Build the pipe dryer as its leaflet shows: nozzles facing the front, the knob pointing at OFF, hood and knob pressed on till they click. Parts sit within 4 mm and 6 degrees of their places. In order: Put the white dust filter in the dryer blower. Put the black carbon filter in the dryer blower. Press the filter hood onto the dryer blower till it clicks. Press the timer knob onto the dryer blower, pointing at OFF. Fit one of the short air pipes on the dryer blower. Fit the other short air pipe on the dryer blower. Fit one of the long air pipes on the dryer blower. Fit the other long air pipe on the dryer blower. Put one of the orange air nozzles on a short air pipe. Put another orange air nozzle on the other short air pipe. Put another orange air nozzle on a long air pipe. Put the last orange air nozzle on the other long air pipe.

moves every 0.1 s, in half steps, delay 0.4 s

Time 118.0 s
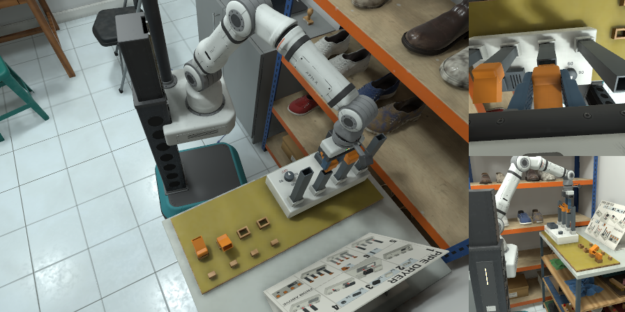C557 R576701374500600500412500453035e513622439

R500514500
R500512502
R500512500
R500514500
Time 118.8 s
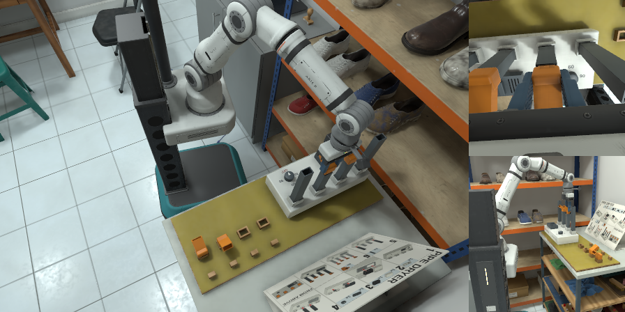C557 R576706373501600499412500453035e513623438

R498502500
hold
R500502500
R500502500500500500512
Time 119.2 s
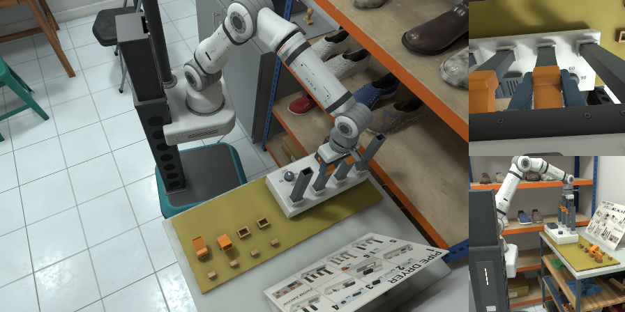C557 R576708373501600499412500453035e514623438

hold
hold
hold
hold
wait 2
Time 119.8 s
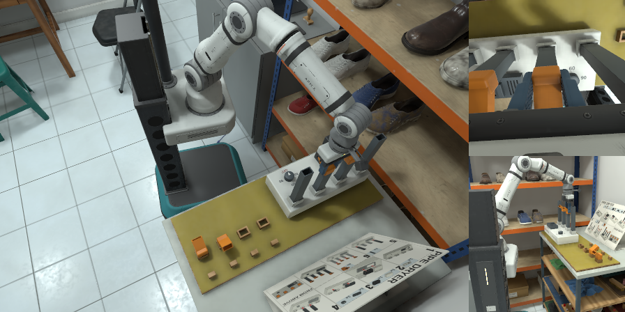C557 R576708373501600499412500453035e514623438

hold
hold
hold
R500476500500500500507
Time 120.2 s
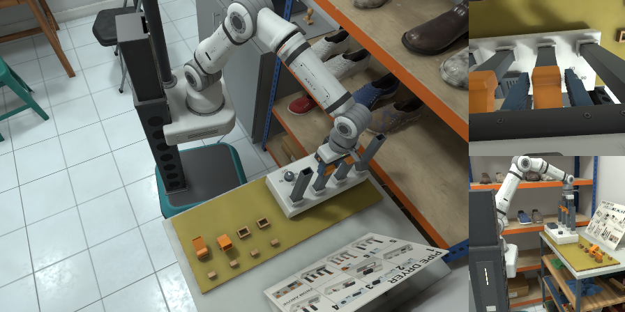C557 R576708373501600499412500453047e514623438

R500450500
R498424498
R492414494
R462430479
R429454463
R409478452
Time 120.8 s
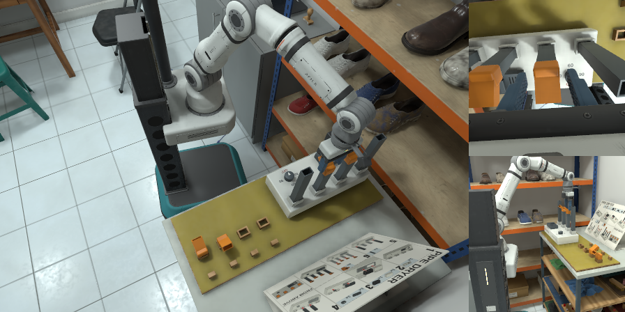C557 R576699373501600499412500453054e512622439

R405494448
R405506448
R405516448
R407528450
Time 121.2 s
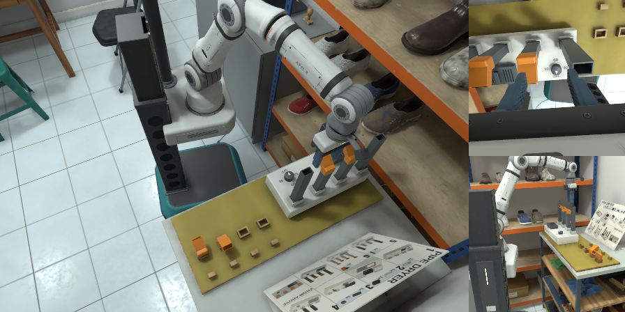C557 R565688368501600499412500453054e508620440

R411540452
R415552454500502500500
R419560456
R423568458
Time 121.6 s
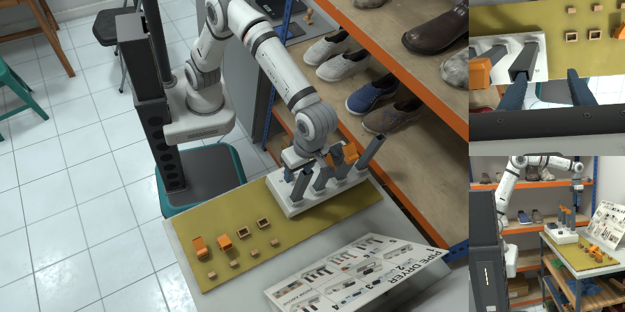C557 R542691355501600499412501453054e498618436

R425570460
R427572461500500502500
R427572461
R429574463
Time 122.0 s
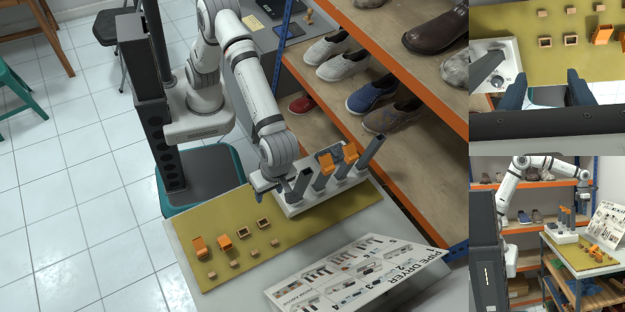C557 R526702346502600499411501454054e494620431

R431574463
R441568469
R452560475
R468548483
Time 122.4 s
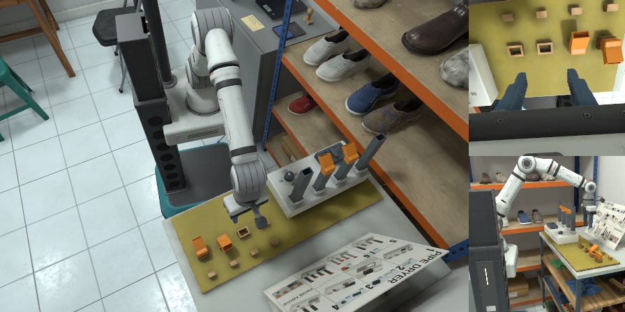C557 R508720337501600500411501454054e489625420

R482538490
R494522496
hold
hold
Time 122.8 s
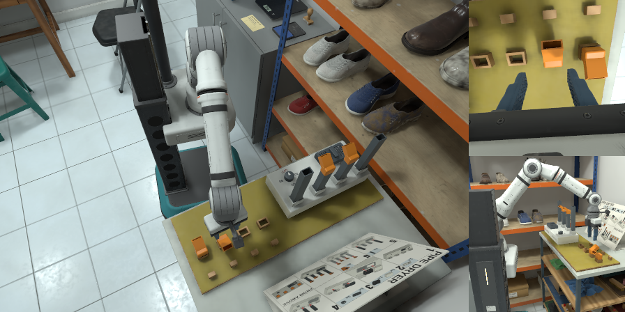C557 R498733331501600499411501454054e486631412

hold
hold
R498512502
R498526504
R498540504
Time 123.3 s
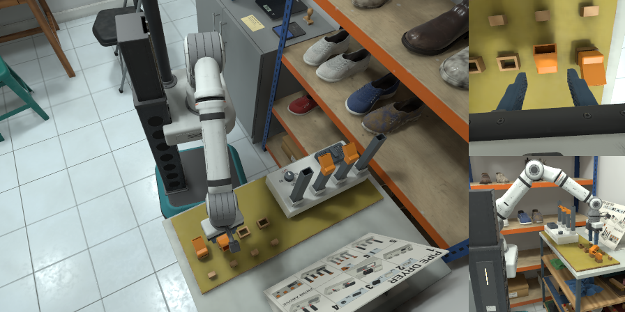C557 R497736330501600499411500454054e486632411

R500548502
R500546502
R500538500
R500528500
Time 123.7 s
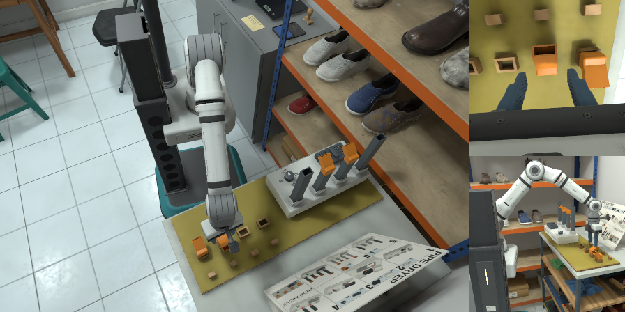C557 R497740331501600499411500454054e486633410

R500520500
R500510500
hold
R500500500
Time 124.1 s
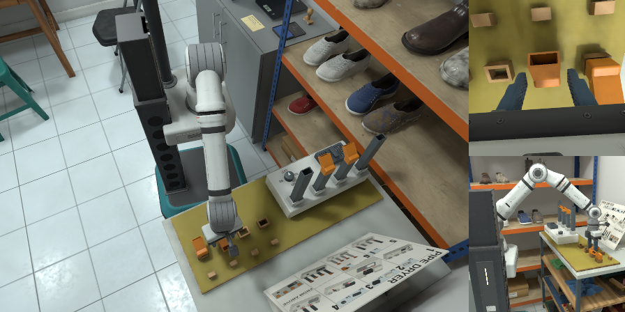C557 R497750331501600499411500454054e486637406

hold
R500500500500500500460
R500500500500500500460
R500500500500500500460
R500500500500500500460
R500500500500500500461
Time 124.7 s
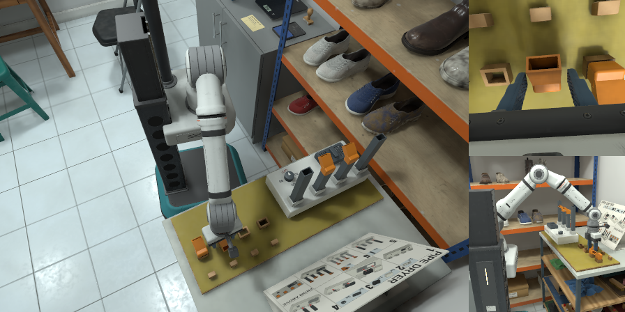C557 R497751331501600499411500454054e486638405

hold
R500496500
R500476500
R502452502500498500500
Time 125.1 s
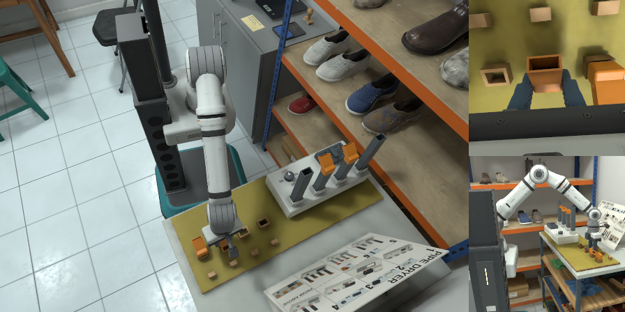C557 R497751331501600499411500454035e486638405

R510428506500494500500
R520414510500486500500
R538410519500472500500
R555414527500458500500
R565418533500452500500
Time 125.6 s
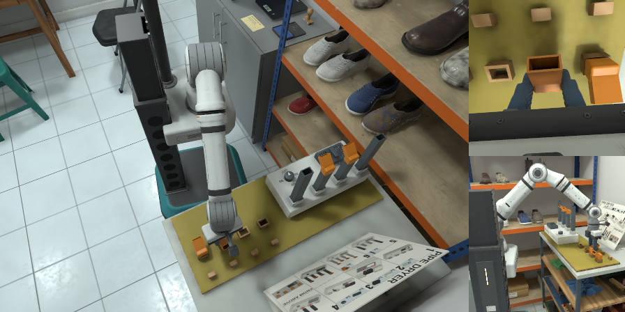C557 R497746331501600499411500453035e486635407

R567420535502450500500
R567422535502448500500
R569426537500446500500
R571426537500448500500
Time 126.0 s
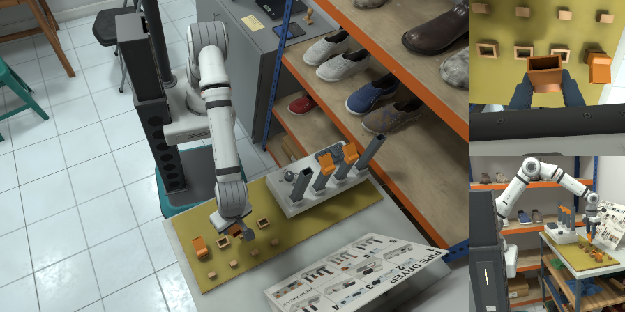C557 R504728335501600499423500437035e488628417

R571424537500448500500
R569424535500446500500
R571426537500446500500
R575432540502444500500
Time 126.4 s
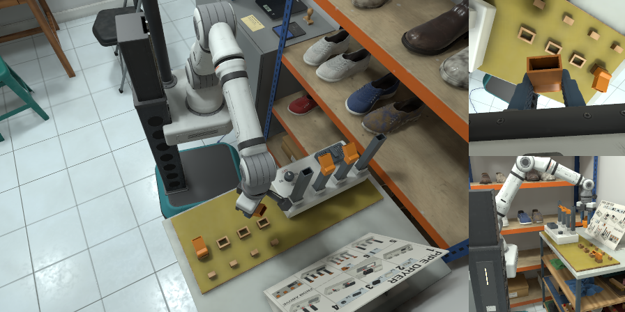C557 R519711343500600499453500412035e492622427

R577442542502442500500
R579452542500440500500
R581460544500440498500
R581472544500440498500
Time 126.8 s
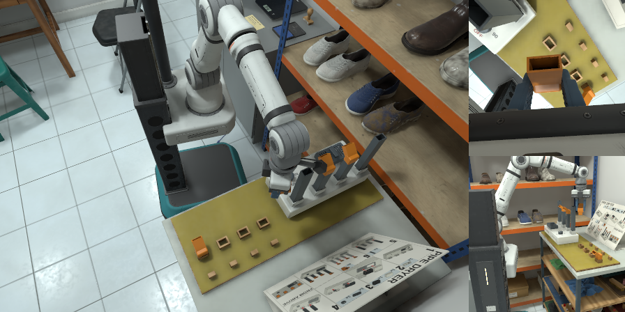C557 R535694351500600499492499400035e496619434

R581480544500438500500
R581488544500438500500
R581494544500440500500
R581496542500440500500
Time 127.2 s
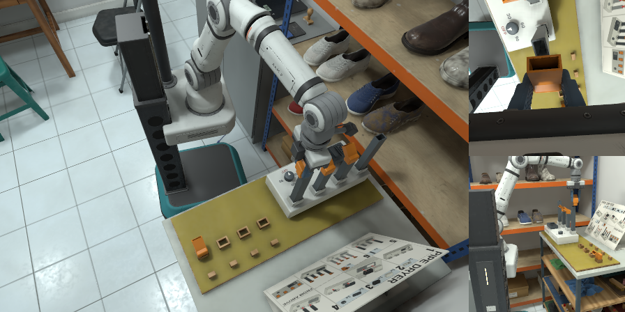C557 R554682362501600499542499409035e503618439

R581496544500438500500
R581498544502438498500
R581496544502440498500
R581496544500440500500
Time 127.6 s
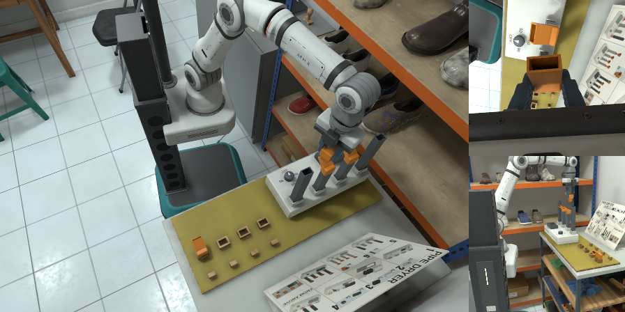C557 R570680370500600499574499433035e508620440

R581498544500438500500
R581500544500438500500
R579502542500440498500
R571506537500446498500
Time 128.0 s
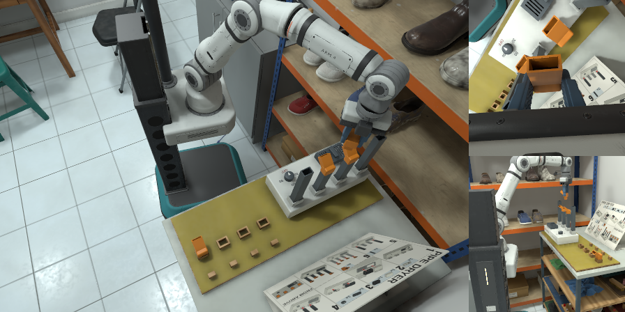C557 R590679381500600500598500480035e520625441

R559512533500456500500
R542520523500468500500
R526524515500480500500
R512514506
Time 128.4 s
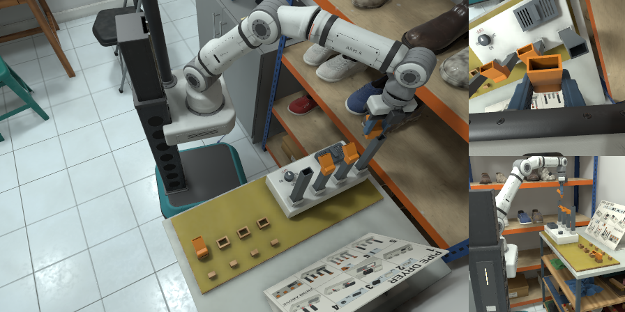C557 R605679389500600499598500520035e529630441

R504504502500498498500
hold
hold
R500504496
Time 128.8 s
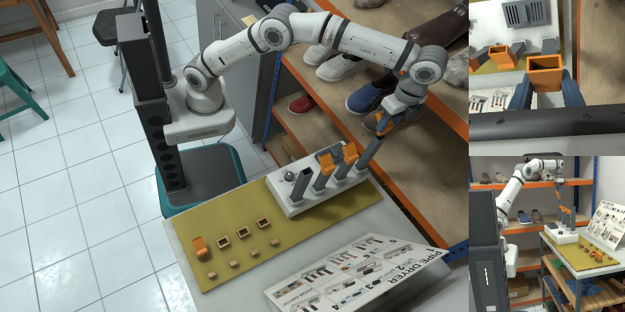C557 R615683395500600499589500545035e536635442

R502508494502500500500
R502508494
R502508496
R500510500
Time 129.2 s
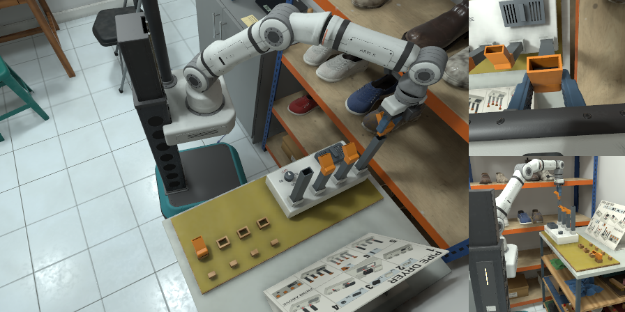C557 R615683395501600499589500546035e536635442

R500512500
R500512500
R500514500
R498514500
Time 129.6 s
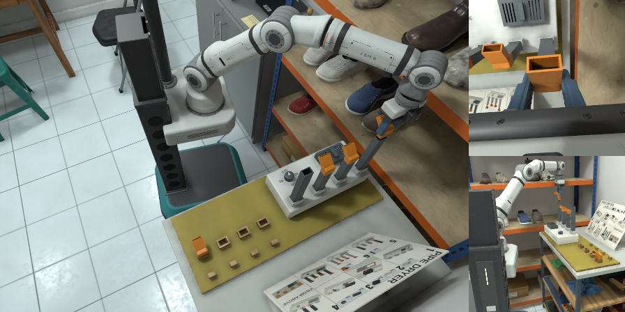C557 R616685394501600500589499546035e536636441

R498512500
R500510500
R500510500
hold
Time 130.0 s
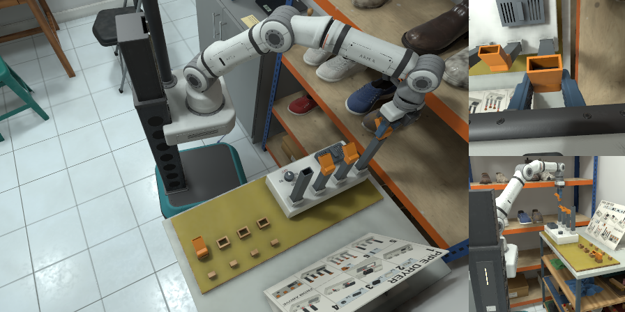C557 R616688394501600500589499546035e536636441

hold
hold
R500500500500500502512
hold
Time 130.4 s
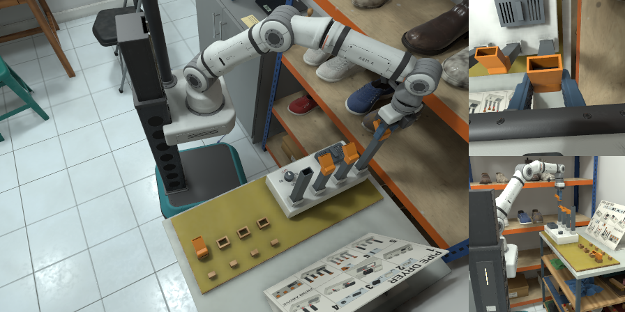C557 R616691394501600500589499546035e536635441

hold
R500500500
hold
hold
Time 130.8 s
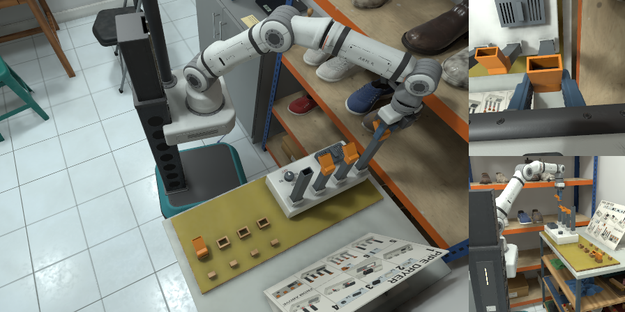C557 R616691394500600500589500546041e536636441

R500476500500500500507
R498450500
R492430496500506498500
R478426488500514500500
R449450473500532500500
